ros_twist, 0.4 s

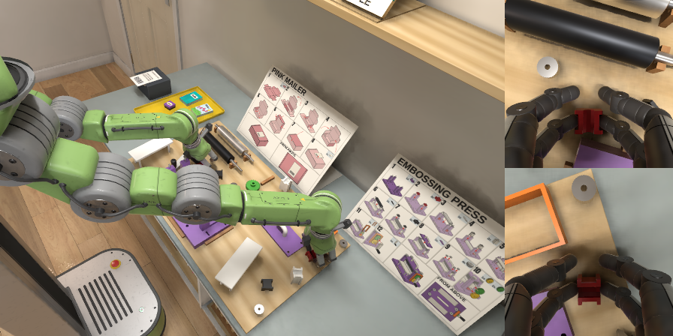R 615 -520 32, 20 -6 -98, -31 -95 0, 22, tips 18 -20 147, 18 19 147, -18 20 147, -18 -20 147. L 544 -24 36, 36 10 -93, 26 -97 0, 19, tips 18 17 146, 18 -18 146, -18 -19 146, -18 19 146. Base. Camera 114 -695 895, 48 47 -74, 77 -63 9

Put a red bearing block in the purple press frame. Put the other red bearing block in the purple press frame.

right_twist: {linear: {x: -0.019, y: 0.045, z: 0.085}, angular: {x: 0.03, y: -0.03, z: 0.05}}
right_gripper: {position: 0.020}
right_thumb: {thumb_x: 0.000, thumb_y: 0.000, thumb_z: 0.002}
right_index: {index_x: 0.000, index_y: 0.009, index_z: 0.005}
right_middle: {middle_x: 0.000, middle_y: 0.009, middle_z: 0.004}
right_ring: {ring_x: 0.000, ring_y: -0.006, ring_z: 0.004}
left_twist: {linear: {x: -0.063, y: 0.097, z: 0.129}, angular: {x: 0.01, y: 0.02, z: -0.03}}
left_gripper: {position: 0.014}
left_thumb: {thumb_x: 0.000, thumb_y: 0.007, thumb_z: 0.003}
left_index: {index_x: 0.000, index_y: -0.009, index_z: 0.005}
left_middle: {middle_x: 0.000, middle_y: -0.008, middle_z: 0.005}
left_ring: {ring_x: 0.000, ring_y: 0.008, ring_z: 0.005}
cmd_vel: {linear: {x: 0.000, y: 0.000}, angular: {z: 0.000}}
